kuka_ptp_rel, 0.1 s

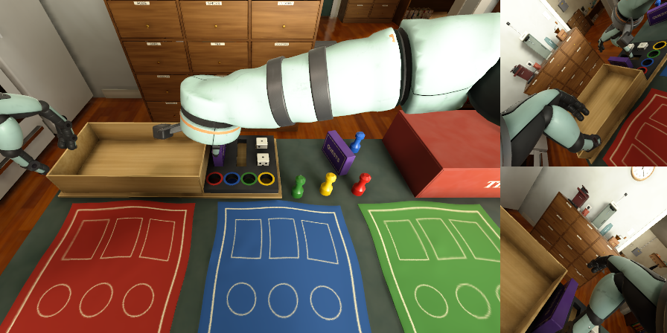R joints 130 31 -100 90 -146 79 -100, 645 70 94, 26 5 -96, 96 0 26, 81, tips 13 -21 97, 18 100 98, 3 100 99. L joints 64 99 -15 129 116 -92 73, 493 279 171, 0 -1 -100, -98 17 0, 35, tips 12 -15 104, 18 -63 106, 3 -63 105. Torso joints 93. Base. Head 0 28. Camera 267 2 400, 66 0 -75, 0 -100 0

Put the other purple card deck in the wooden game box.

R: PTP_REL {A1 -0.09, A2 2.87, A3 0.16, A4 1.76, A5 1.42, A6 -1.32, A7 -2.05}
L: PTP_REL {A1 0.14, A2 -0.13, A3 -0.11, A4 -0.03, A5 -0.01, A6 -0.15, A7 0.08}
